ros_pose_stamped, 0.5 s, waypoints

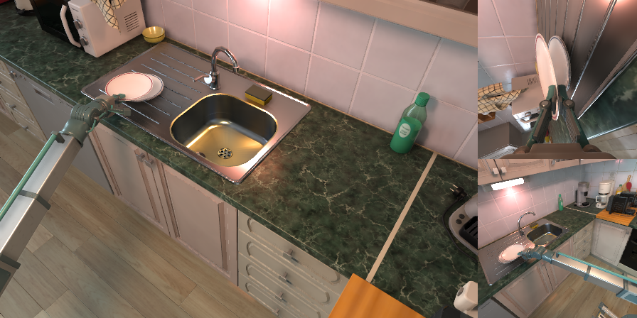R 987 369 76, 86 35 -38, -35 -14 -93, 3. Base. Camera 368 -672 959, 54 40 -74, 60 -80 0
pose: {position: {x: 0.9871, y: 0.3685, z: 0.0764}, orientation: {x: -0.689, y: 0.463, z: -0.310, w: 0.464}}
gripper: {position: 0.0032}
base: {forward: 0.0000, left: 0.0000, turn_left: 0.000}

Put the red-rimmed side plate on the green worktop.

pose: {position: {x: 0.9871, y: 0.3185, z: 0.0864}, orientation: {x: -0.688, y: 0.463, z: -0.311, w: 0.464}}
gripper: {position: 0.0000}
base: {forward: 0.0005, left: 0.0000, turn_left: 0.000}
